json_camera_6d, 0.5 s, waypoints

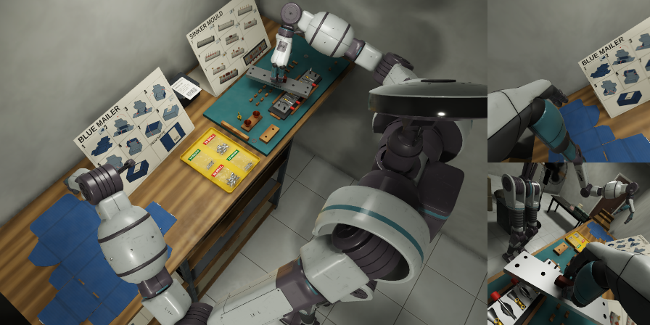R 149 -360 1662, -4 53 85, -40 77 -50, 10, tips 22 43 153, 34 73 154, 10 73 154. L -443 105 1197, -3 54 84, 86 45 -26, 119, tips 21 13 152, 30 -130 154, 6 -130 154. Base. Camera 1342, 3 -54 -84
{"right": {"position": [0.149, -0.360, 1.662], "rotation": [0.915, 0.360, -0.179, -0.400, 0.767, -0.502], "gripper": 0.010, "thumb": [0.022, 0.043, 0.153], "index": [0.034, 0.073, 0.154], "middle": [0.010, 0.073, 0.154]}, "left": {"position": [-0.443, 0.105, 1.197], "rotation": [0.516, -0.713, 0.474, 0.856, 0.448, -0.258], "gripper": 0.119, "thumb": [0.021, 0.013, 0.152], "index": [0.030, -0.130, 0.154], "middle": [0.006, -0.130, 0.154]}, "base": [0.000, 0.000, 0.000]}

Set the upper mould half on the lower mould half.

{"right": {"position": [0.182, -0.365, 1.658], "rotation": [0.981, -0.138, 0.137, 0.190, 0.831, -0.523], "gripper": 0.000, "thumb": [0.026, 0.077, 0.138], "index": [0.031, 0.056, 0.148], "middle": [0.008, 0.057, 0.146]}, "left": {"position": [-0.443, 0.105, 1.195], "rotation": [0.517, -0.714, 0.473, 0.856, 0.450, -0.255], "gripper": 0.119, "thumb": [0.021, 0.013, 0.152], "index": [0.030, -0.130, 0.154], "middle": [0.006, -0.130, 0.154]}, "base": [0.000, 0.000, 0.000]}
